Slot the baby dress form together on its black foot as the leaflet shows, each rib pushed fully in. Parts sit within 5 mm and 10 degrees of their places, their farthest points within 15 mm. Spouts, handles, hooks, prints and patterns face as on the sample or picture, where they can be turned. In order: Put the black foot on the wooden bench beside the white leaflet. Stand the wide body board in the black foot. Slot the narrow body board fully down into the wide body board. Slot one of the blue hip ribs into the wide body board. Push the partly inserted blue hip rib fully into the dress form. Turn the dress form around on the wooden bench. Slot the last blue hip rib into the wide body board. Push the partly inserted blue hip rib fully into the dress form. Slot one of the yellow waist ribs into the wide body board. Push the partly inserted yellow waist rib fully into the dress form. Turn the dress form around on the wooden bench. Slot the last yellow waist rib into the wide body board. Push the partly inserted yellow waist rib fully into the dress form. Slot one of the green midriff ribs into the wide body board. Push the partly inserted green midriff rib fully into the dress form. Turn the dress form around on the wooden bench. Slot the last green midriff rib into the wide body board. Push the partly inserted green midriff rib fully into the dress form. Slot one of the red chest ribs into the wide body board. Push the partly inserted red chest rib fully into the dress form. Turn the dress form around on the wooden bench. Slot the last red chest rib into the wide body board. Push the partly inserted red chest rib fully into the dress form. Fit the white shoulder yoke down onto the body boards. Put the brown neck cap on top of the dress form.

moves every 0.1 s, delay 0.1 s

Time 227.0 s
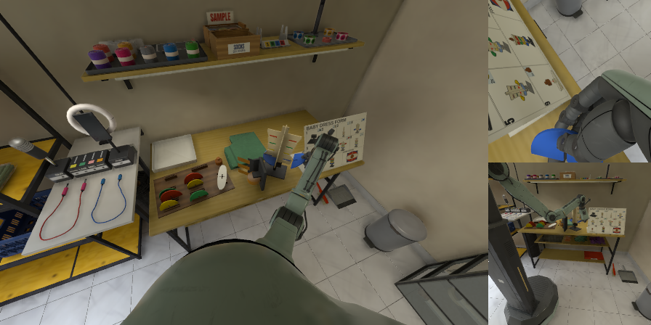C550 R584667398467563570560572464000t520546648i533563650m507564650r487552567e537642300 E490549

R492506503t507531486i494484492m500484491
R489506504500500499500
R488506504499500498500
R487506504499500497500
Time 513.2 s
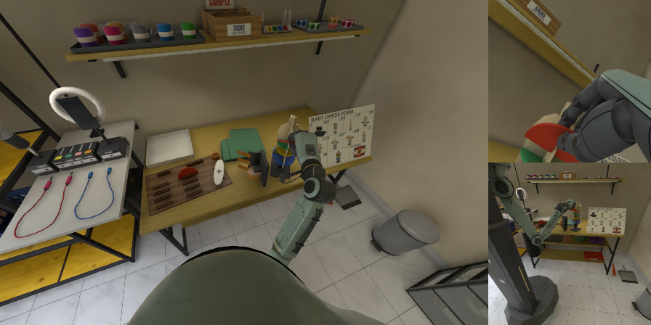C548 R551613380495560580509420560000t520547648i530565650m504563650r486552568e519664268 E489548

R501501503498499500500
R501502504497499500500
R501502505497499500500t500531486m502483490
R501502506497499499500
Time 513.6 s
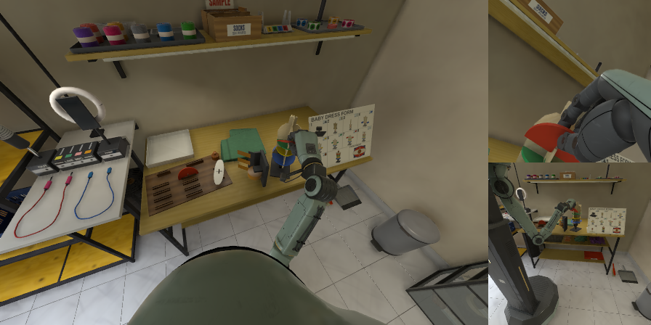C548 R552613381494562578508422562000t520547648i530565650m504563650r486552568e521663270 E489548

R501502506496499499500
R501501505496499500500t499531486m498484491
R500502505497499500500
R500504505501499499500
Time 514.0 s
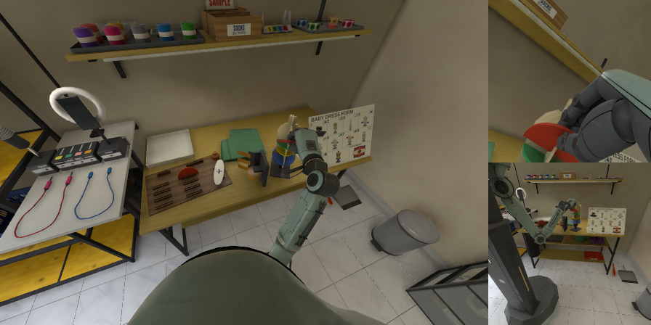C548 R552614382493566575506425566000t520547648i531565650m509563650r486552568e523661273 E489548

R500505504509500497500
R500506501514500496500
R499507499516500497500
R500508499517500497500
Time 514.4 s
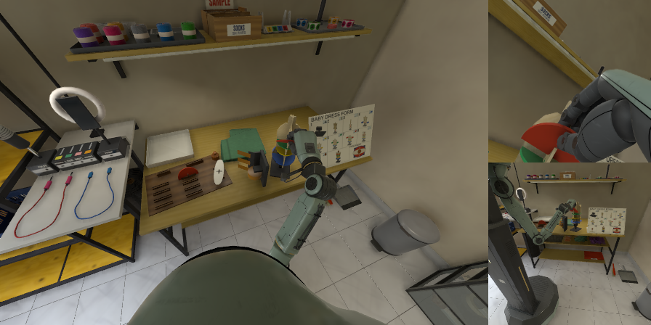C548 R552615383494555583503417555000t520547648i531565650m509563650r486552568e518665266 E489548

R500509499517501497500
R500509499516501497500
R500508500514501497500
R500508501513500498500
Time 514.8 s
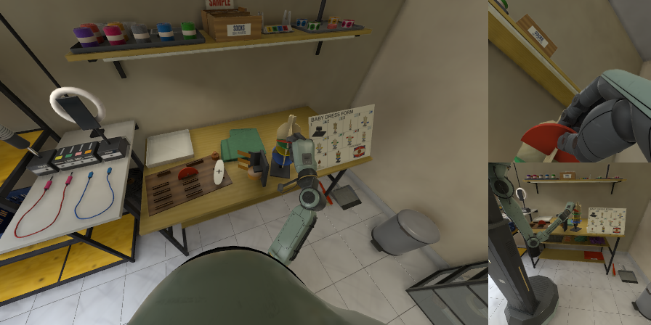C548 R551616382497534594499406534000t519547648i531565650m509564650r486552568e512667259 E489548

R500508502513500498500
R501508502513501498500
R501509502512501498500
R501509503512500498500
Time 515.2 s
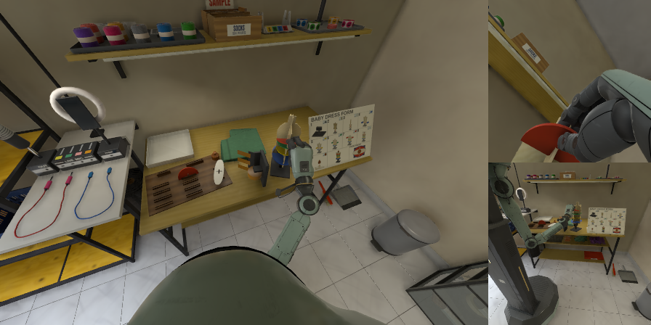C548 R551618382498515599496401515000t519547648i531565650m509564650r486552568e510668257 E489548

R501508503512500498500
R501508504513501498500
R501510504515501497500
R502511504511501498500
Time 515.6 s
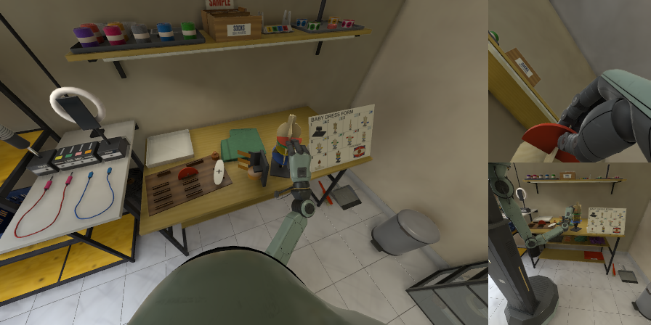C548 R551620382499495600492400495000t519547648i531565650m509564650r486552568e510667259 E489548

R502510503
R500505498499500500500
R499499493496500501500
R500497493t502531486
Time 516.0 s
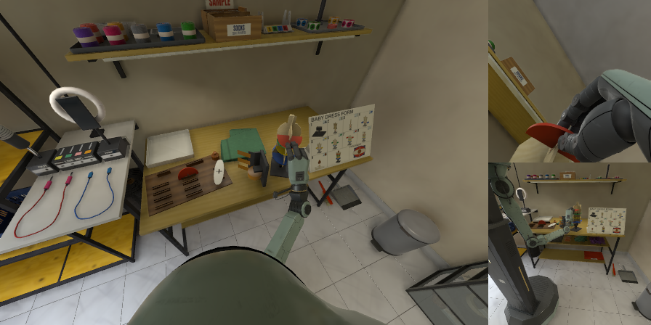C548 R551622381499489599491401489000t519547648i530564649m509564650r486552568e510667258 E489548

R500498496
R500499498499500500500
hold
hold
